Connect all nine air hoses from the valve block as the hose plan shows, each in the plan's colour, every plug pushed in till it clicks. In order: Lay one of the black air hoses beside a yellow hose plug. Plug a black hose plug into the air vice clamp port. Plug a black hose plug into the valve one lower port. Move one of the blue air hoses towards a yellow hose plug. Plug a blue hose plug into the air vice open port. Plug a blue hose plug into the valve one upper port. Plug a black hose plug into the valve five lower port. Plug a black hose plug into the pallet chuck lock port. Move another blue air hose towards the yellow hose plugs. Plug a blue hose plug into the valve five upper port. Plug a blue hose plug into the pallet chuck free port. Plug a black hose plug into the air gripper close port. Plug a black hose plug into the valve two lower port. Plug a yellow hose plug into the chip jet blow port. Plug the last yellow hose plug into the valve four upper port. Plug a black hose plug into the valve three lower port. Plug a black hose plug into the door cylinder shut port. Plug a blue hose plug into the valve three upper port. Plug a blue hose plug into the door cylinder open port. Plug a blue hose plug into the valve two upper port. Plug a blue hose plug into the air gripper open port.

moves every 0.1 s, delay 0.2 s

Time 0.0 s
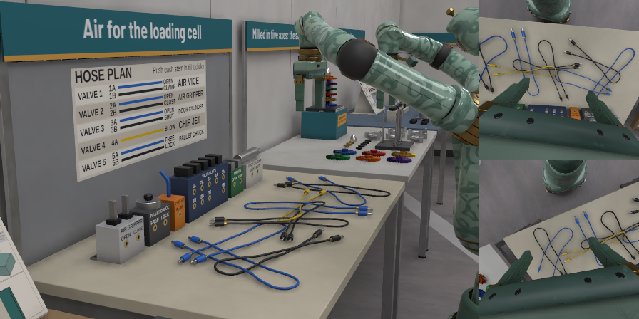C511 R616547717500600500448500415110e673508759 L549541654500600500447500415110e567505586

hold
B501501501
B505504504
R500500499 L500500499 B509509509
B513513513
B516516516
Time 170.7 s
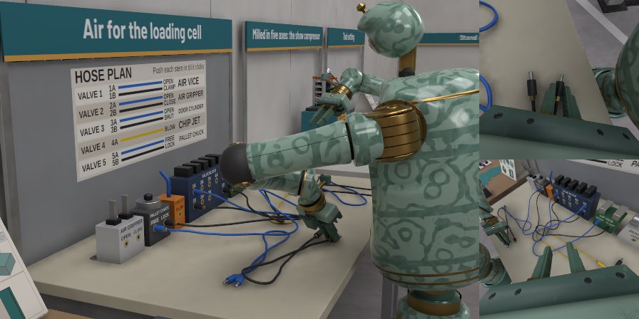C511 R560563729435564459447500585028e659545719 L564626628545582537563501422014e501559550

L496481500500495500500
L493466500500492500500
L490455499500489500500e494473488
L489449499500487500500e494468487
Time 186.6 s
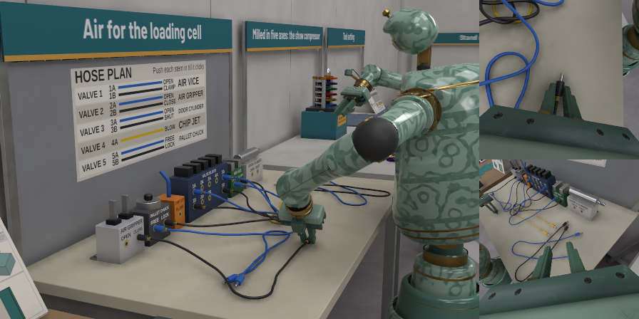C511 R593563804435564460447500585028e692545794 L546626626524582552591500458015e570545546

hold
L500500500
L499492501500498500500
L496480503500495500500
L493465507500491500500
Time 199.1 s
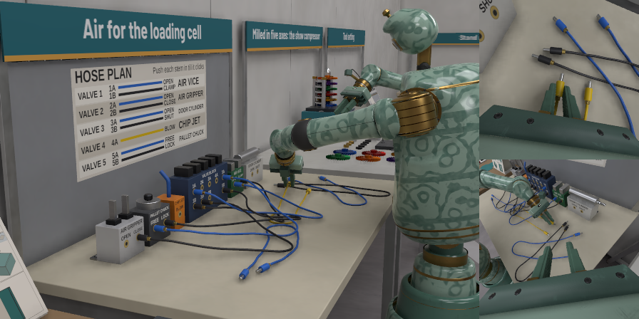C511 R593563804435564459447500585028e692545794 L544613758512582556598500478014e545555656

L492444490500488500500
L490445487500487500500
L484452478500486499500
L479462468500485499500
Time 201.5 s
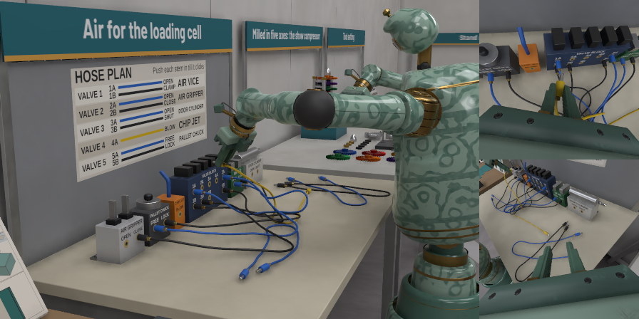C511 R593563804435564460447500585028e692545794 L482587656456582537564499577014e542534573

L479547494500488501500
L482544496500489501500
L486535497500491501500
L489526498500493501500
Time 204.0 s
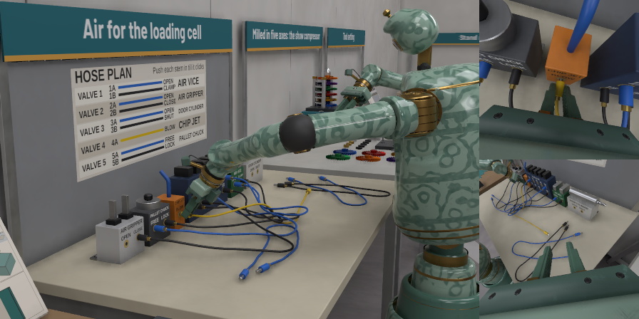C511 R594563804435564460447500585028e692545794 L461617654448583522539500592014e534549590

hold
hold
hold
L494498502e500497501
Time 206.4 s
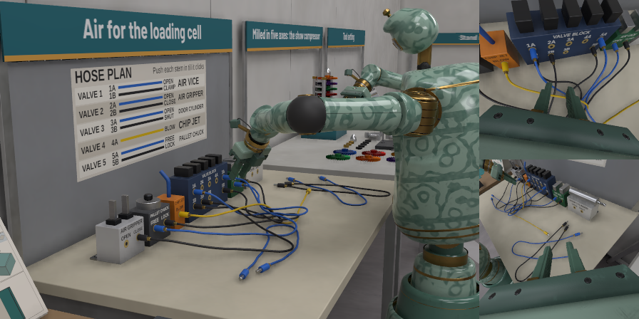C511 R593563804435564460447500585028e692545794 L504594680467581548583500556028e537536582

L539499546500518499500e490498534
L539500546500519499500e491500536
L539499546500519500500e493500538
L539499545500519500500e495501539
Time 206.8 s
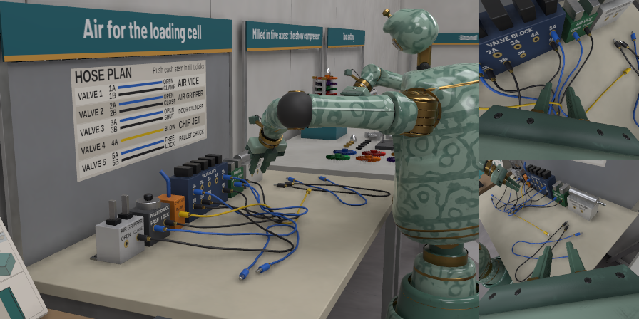C511 R593563804435564460448500585028e692545794 L517594698479582554594500535028e532535597

L539499545501519500500e497501540
L538500544501519500500
L538500544500519500500
L538501544500518500500
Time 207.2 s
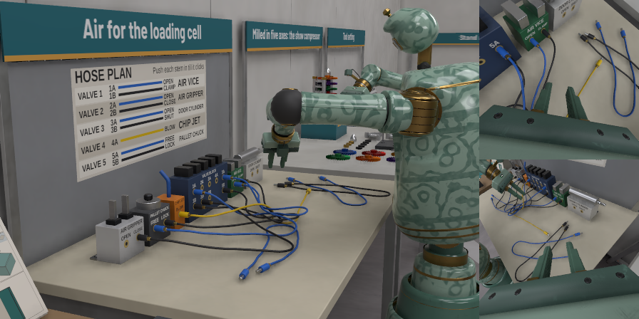C511 R593563804435564460448500585028e692545794 L535594719497582557600500505028e530535614

L539504542501518500500
L536514537501516500500
L531523530500514500500
L523524520500510500500
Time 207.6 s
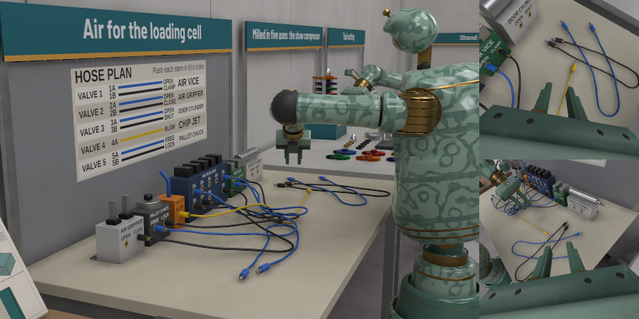C511 R593563804435564460448500585028e692545794 L549597735510582556598500482028e533539633

L515520512501506500500
L507511504
L502504501
L499500499500500500500
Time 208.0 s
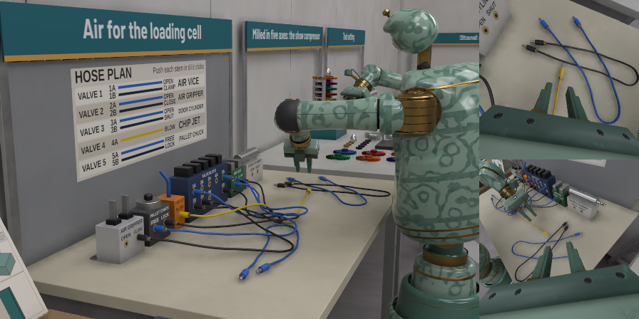C511 R593563804435564460448500585028e692545794 L556605741516582555596500472028e535545641

hold
hold
L502506506
L505514512
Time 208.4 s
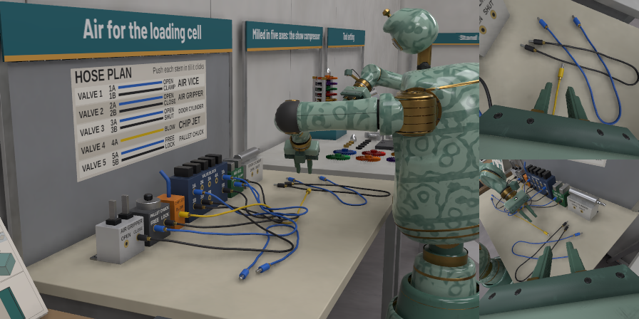C511 R593563804435564460447500585028e692545794 L556605741516582555596500472028e535545641

L510524521
L511530526500501500500
L511531525
L509529521
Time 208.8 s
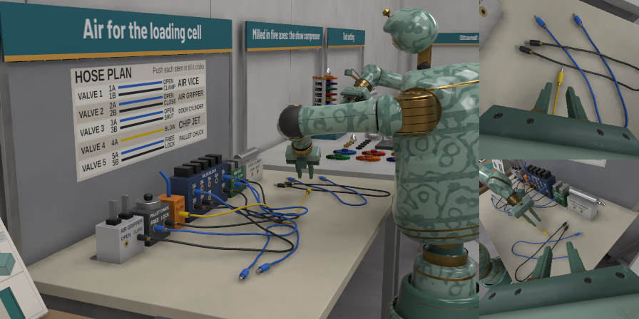C511 R593563804435564460448500585028e692545794 L559614749517582555596500471028e540552649

L506523512
L502517504500500501500
L500511500
L500508499
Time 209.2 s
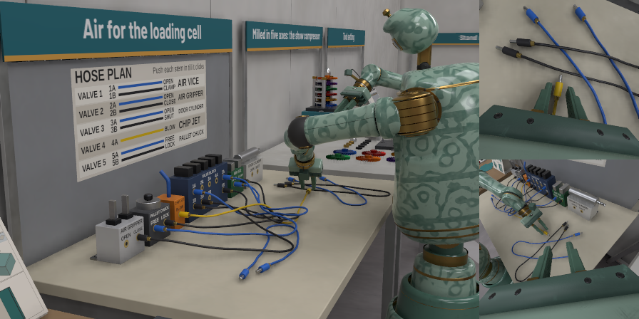C511 R593563804435564460448500585028e692545794 L561625755517582555596500471028e545559656

L500505499
hold
hold
L500498500500499500491
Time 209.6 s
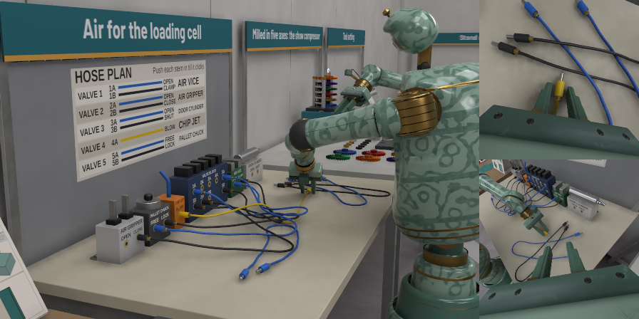C511 R593563804435564460448500585028e692545794 L561626755517582555596500471028e546560656

L500495501500499500486
hold
L501498500500500500497
L501501500
L500502500
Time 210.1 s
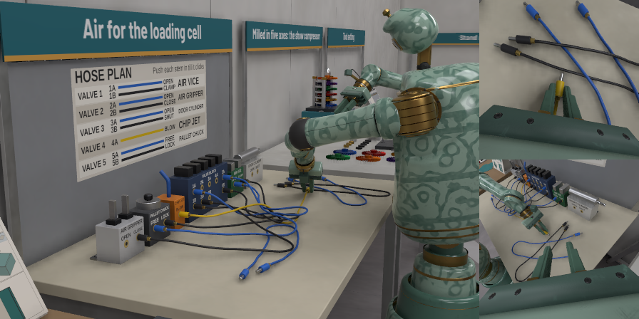C511 R593563804435564460447500585028e692545794 L561625756516582555596500472015e546559656

L500503500500500500496
L500502499500500500509
L501501499
hold
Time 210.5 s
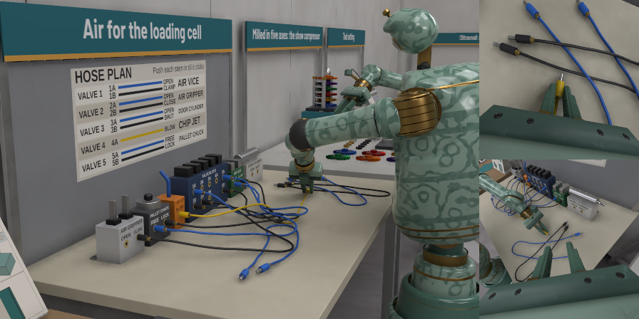C511 R593563804435564460447500585028e692545794 L561626756516582555596500472015e546560656

hold
L501501499500500500490
hold
L500500499
L498492498499498500500
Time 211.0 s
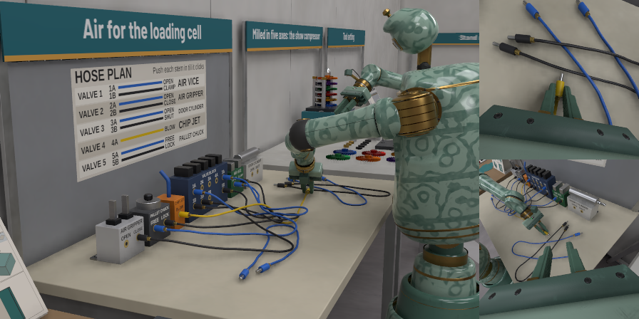C511 R593563804435564460447500585028e692545794 L561626756516582556596501472014e546560656

L495481497500495500500
L492466496500492500500
L489455494500489500500
L487449493500487500500
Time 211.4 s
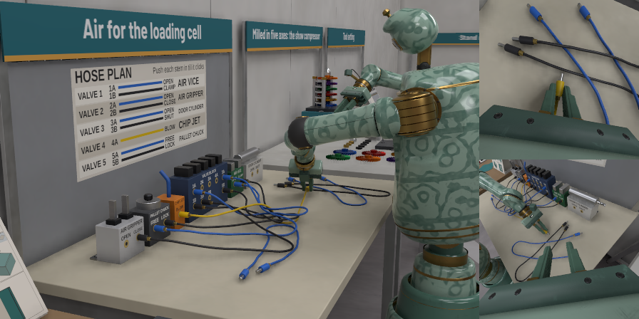C511 R593563804435564460447500585028e692545794 L560621755513582556597500476014e543555654

L485449491500486499500
L481456487500484499500
L476465482500482500500e491469483
L473476479500481500500
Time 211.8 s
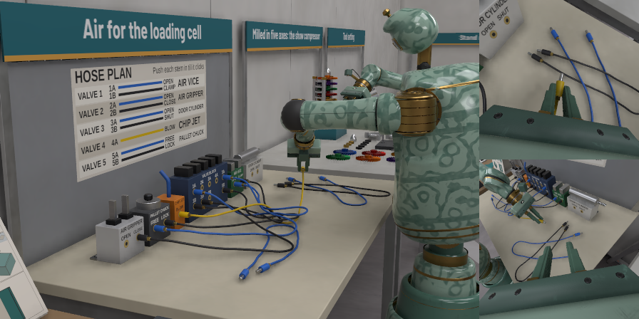C511 R593563804435564459447500585028e692545794 L553599750501582558600500499014e538541648

L471485477499480500500
L471493476499480500500
L470497475500481500500
L470500474500481500500
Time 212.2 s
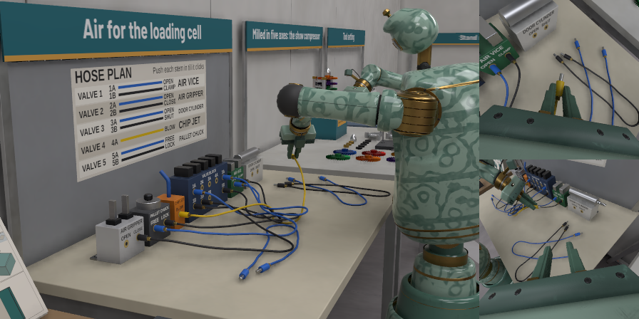C511 R593563804435564459447500585028e692545794 L541592741484582555596500527014e535533640

L469500473499481500500
L470500474499481500500
L470500474500481500500
L471500473500481501500
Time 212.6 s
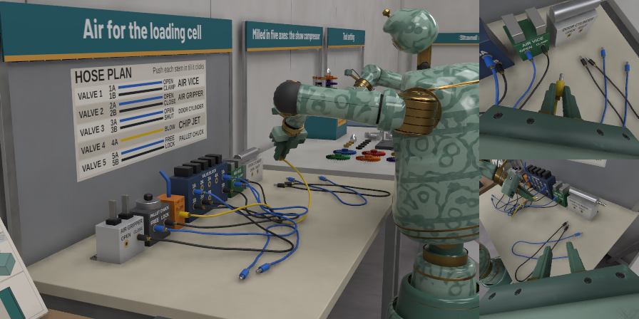C511 R593563804435564460447500585028e692545794 L528592730470582549585500553014e533531633

L470500473499480501500
L469501473499480500500
L468503474500481500500
L465509475500481500500e498502492
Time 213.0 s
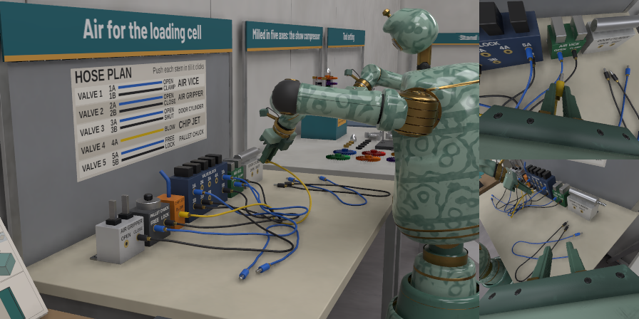C511 R593563804435564460447500585028e692545794 L516592718457582538566500575014e532530627

L462516478499482500500e499505498
L463522485499486500500
L467526492500491501500
L475524496500494501500
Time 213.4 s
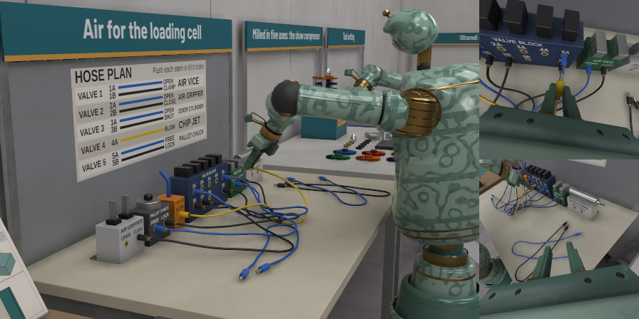C511 R593563804435564460448500585028e692545794 L500598709450582526546500589014e531533625

L483516498500496501500
L492508499
hold
hold
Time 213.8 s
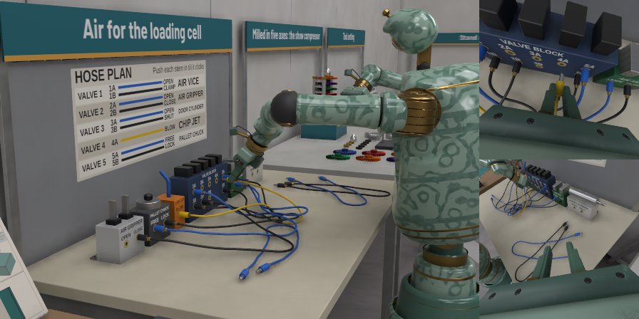C511 R593563804435564460448500585028e692545794 L492605708447582522540500592014e531539627

hold
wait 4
L501499501
hold
hold
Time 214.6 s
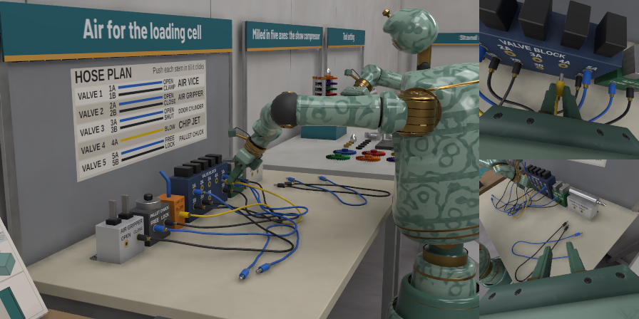C511 R593563804435564460447500585028e692545794 L492606708447582523540500592014e531539627

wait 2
L499500499
L495499501
L491499502
L491499503501500501500
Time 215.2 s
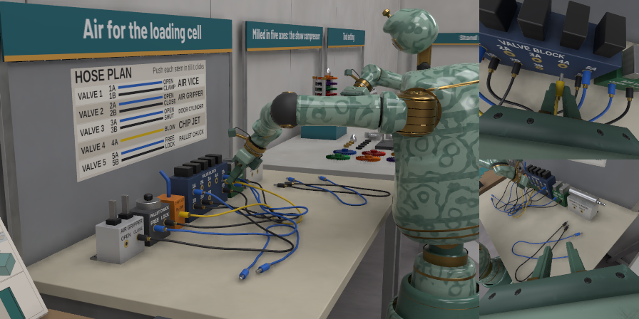C511 R593563804435564460447500585028e692545794 L491605708447582523540500592014e531539627

L493499503
L493499503
L492499503
L491499503
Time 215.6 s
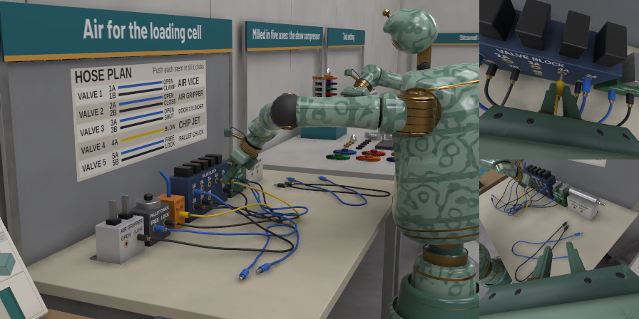C511 R593563804435564460448500585028e692545794 L488606710447581523540500592014e532540629

L490499504
L489499504
L490499504
L488499505501500503500
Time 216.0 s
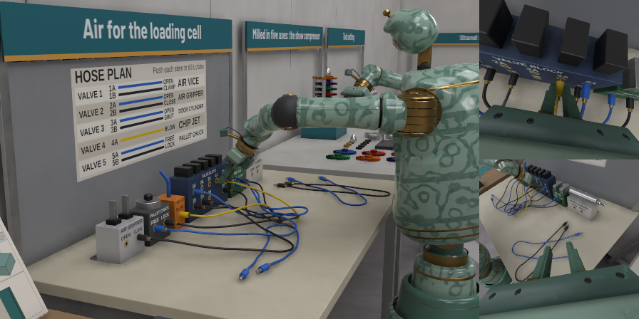C511 R594563804435564460447500585028e692545794 L486605711448582523540500592014e532541631

L488499505
L491499503
hold
hold
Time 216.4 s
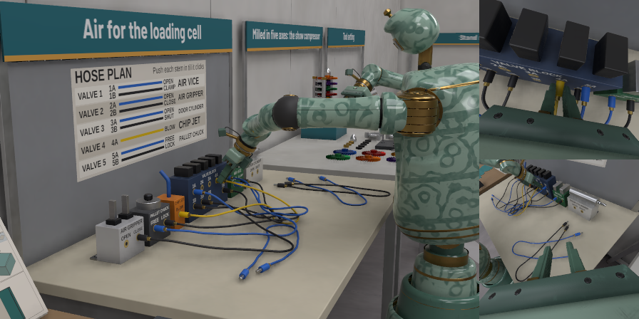C511 R594563804435564460447500585028e692545794 L485606711447582522539500592014e532541632

L494499502
L497499501501501502514
L498499501
hold
L501499499
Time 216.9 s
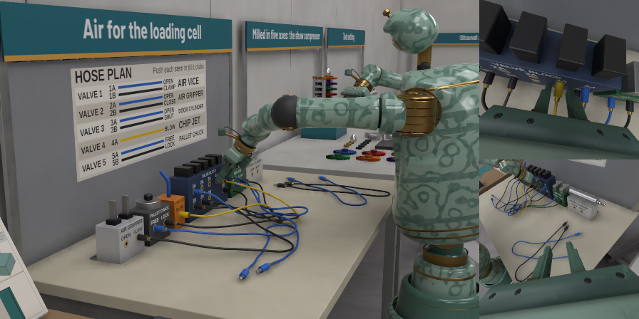C511 R593563804435564460448500585028e692545794 L484605712447581523540500592028e532541631

L500498499501500501500
L501494499
L503489498
L511487495
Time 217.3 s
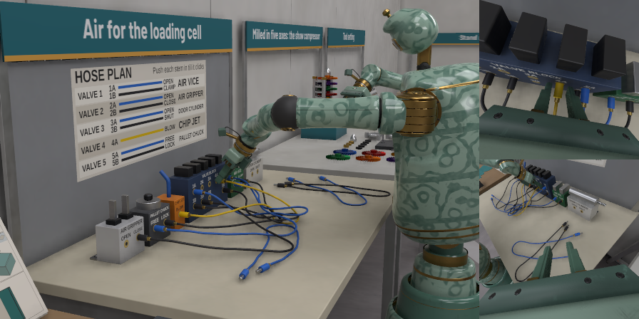C511 R593563804435564460448500585028e692545794 L484605711446581524540500592028e532541631

L519488492
L529486487
L536483483
L534484484
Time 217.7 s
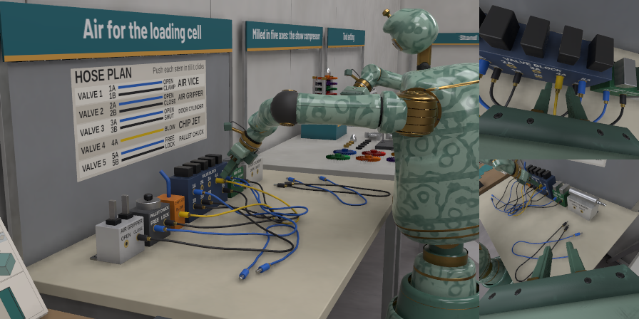C511 R593563804435564459447500585028e692545794 L494598707445580524540500592028e531536626

L525489488
L514494494e501489497
Le501493501
hold
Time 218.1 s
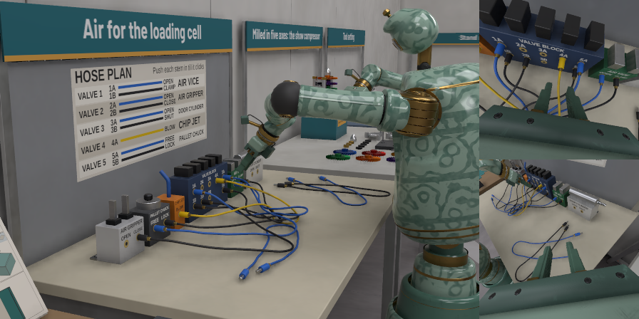C511 R593563804435564460447500585028e692545794 L502594703445580524540500592028e531530620

hold
hold
B500508500
B500522500
B500537499
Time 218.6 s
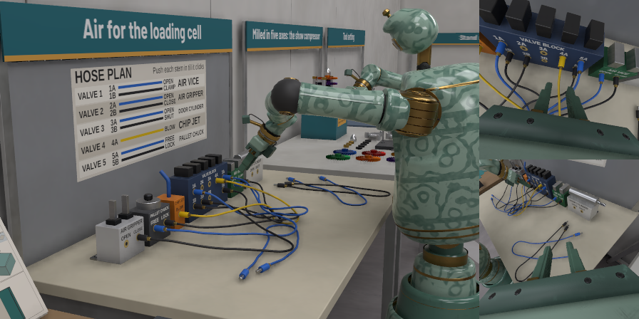C511 R593563804435564460447500585028e692545793 L502594703446581524540500592028e531530620

B500548499
B500553499
B500552499
B500545499
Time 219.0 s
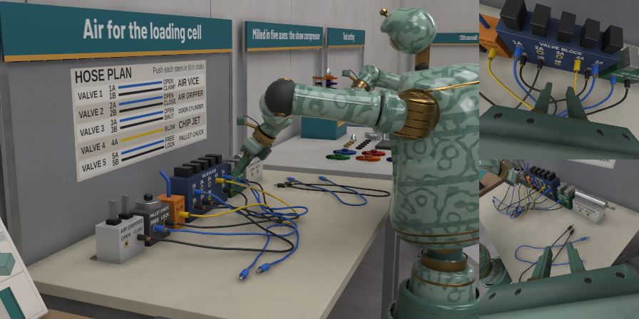C511 R587563789435564460448500585028e685545776 L496594688446581524540500592028e523530603

B500533499
B500518500
hold
hold
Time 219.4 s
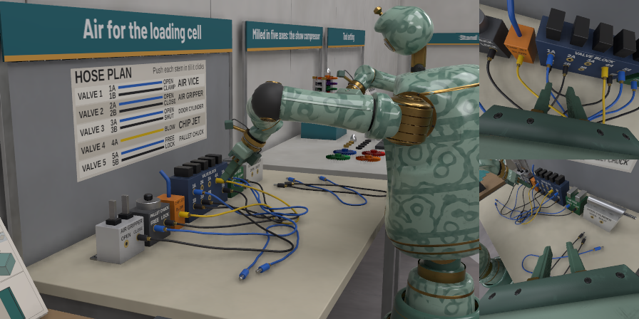C511 R580563773435564460448500585028e680545763 L489594673446581524541500591028e518530590

hold
hold
hold
hold
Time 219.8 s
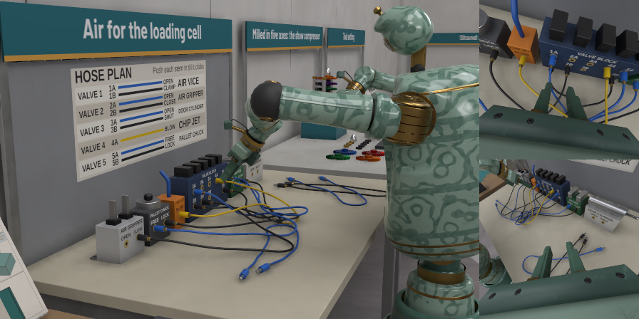C511 R580563773435564460448500585028e679545763 L489594673446581524540500591028e518530590

R495507500501505499500 L501496491500503501500
R489515500502512497500 L501493479501506501500
R482524499502520494500 L500489465501509502500
R477531500502526493500 L500485456502512503500
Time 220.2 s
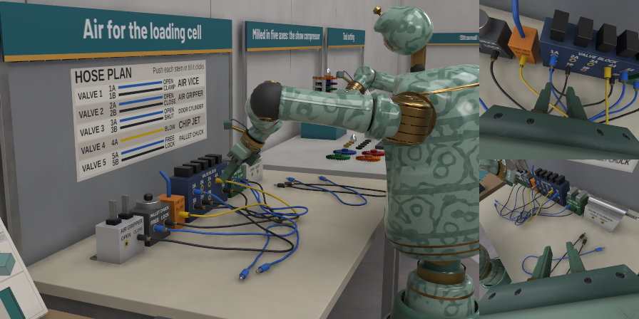C511 R578566773433566466455500589028e680545763 L489593669446580526544500590028e517529585

R474536500502529492500 L500483450502514503500
R474537500502530492500 L501483448502515503500
R474539499501530492500 L501483447502515503500e525500428
R473541499500530492500 L501483447502515502500
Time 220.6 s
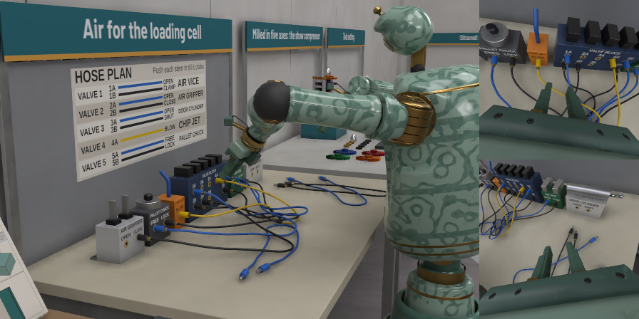C511 R568581773434575495493501600028e676543765 L490587649449577539561500580028e522528557

R471541498500527493500 L501484447502515502500
R471542497499522494500 L501484447503515502500
R476534496499515497500 L501483447503515502500
R483524497500509498500 L501483446503515502500
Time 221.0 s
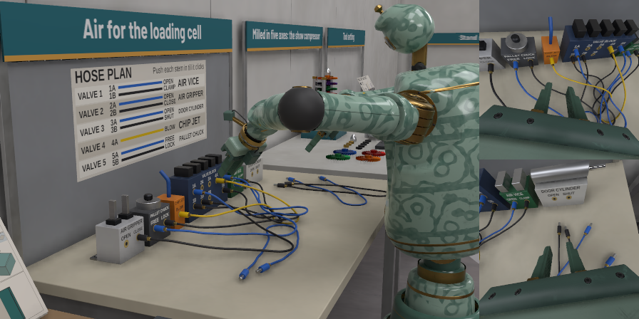C511 R556599772444581517530501595028e657538771 L491580627456573552576500565028e538531530

R492512499 L502483446503515502500
L501482446503515501500e541522472
Re499498500 L502483446503515501500e535521479
R500499500 L502483447503515501500e529518486
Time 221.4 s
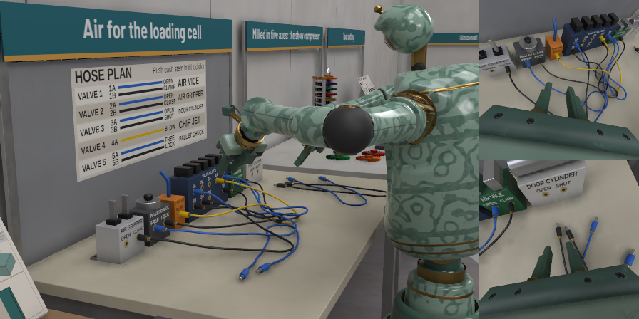C511 R551605771447582521537500593028e649539772 L492574608465570562587500549028e557539514

L503482449504515501500
L503484451504514501500
L502487461503511500500
L501491472502508500500
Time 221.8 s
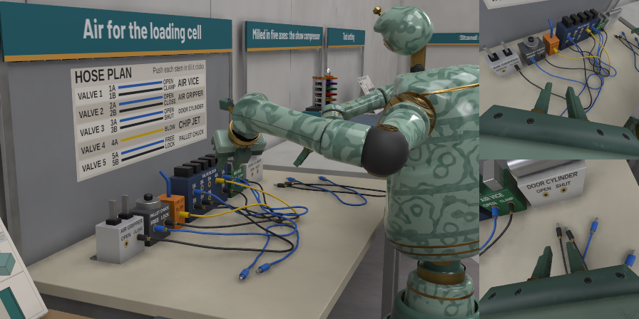C511 R551605771447582521537500593028e649538772 L493566586477566572596500530028e568545510

L501495486500505500500
L501498495
hold
hold
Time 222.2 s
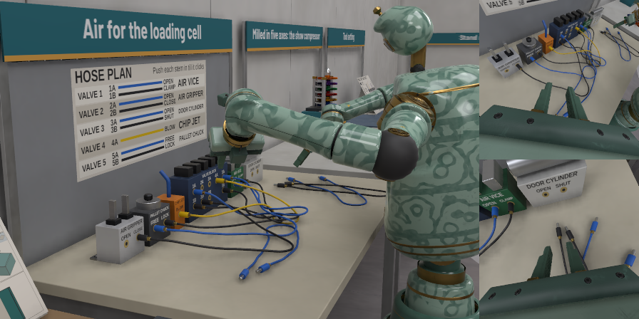C511 R551605771447582521537500593028e649538772 L494563576485564575598501520028e569545509

hold
hold
L499500499
L499500498
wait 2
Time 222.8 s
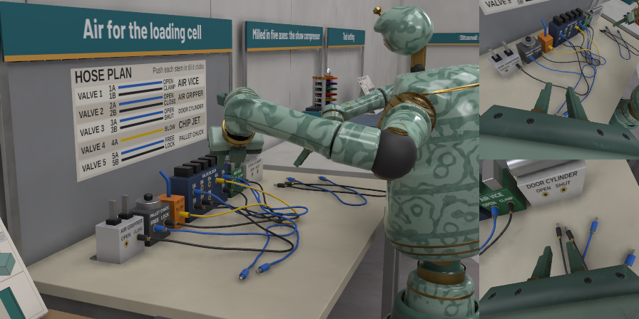C511 R551605771447582521537500593028e649538772 L494563576485564575598500520028e568545509

hold
R494506502
R487514505500501500500
R479523508
R474530510500501500500
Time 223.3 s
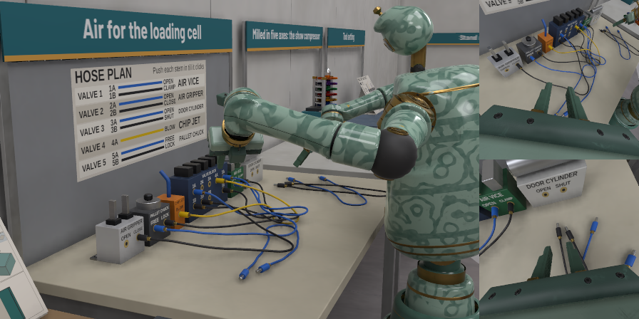C511 R548608772447582522538500593028e645539772 L494563575485564575598500520028e568545509

R474532509500502500500
R479529507
R488521504
R496515501
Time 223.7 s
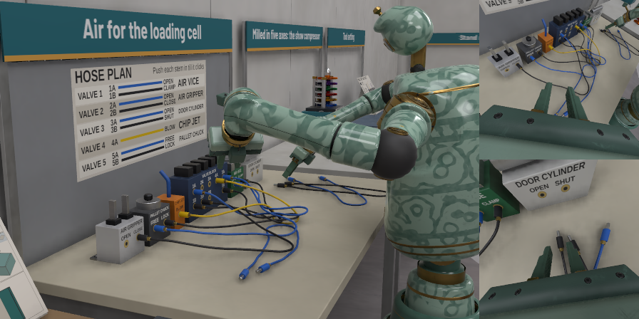C511 R539619775448582522540500592028e631543771 L494563576485564575598500520028e568545509

R500511500
R500509500
R500505500
hold
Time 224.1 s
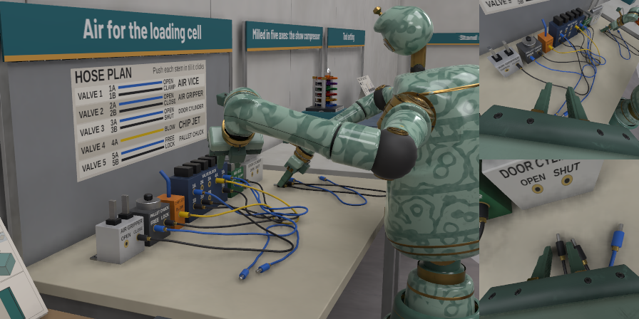C511 R537626776448582523540500592028e629546770 L494563575485564575598500520028e568545509

hold
hold
R501498502500499500491
R502496503500499500486
hold
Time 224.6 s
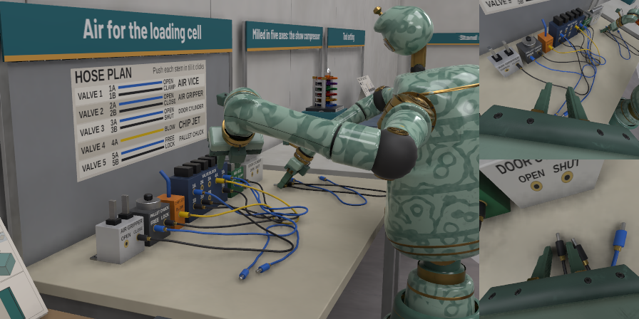C511 R537626776448582523540500592028e629546770 L494563575485564575598500520028e568545509

R501498500500500501497
R500500500
R500502500
R500503500500499500496
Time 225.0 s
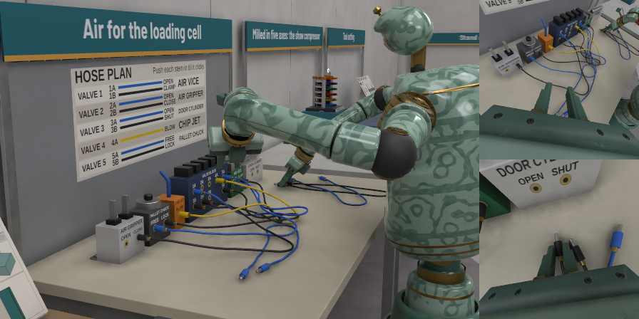C511 R537626777447582523539500592015e630546771 L494563575485564575598500520028e568545509

R500502500500499500509
hold
hold
R501502500500501499490
